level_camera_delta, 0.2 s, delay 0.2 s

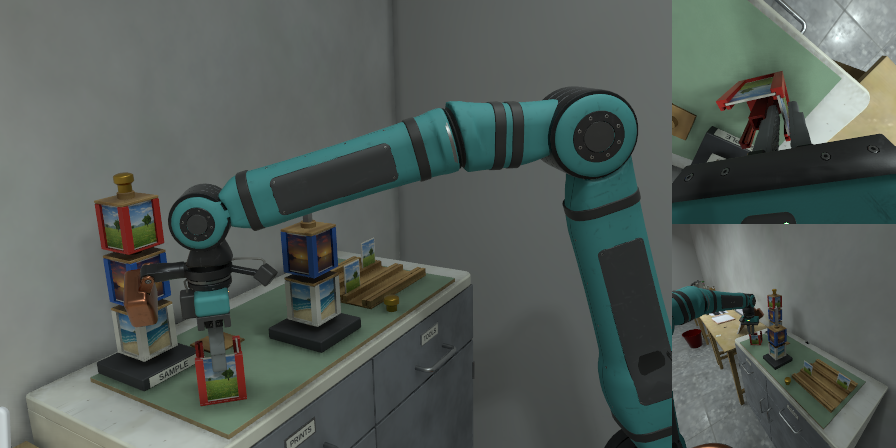R -203 440 895, 0 100 0, 21 0 -98, 13. Camera 520, -1 26 97, 100 6 0

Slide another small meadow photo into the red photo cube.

R501465500
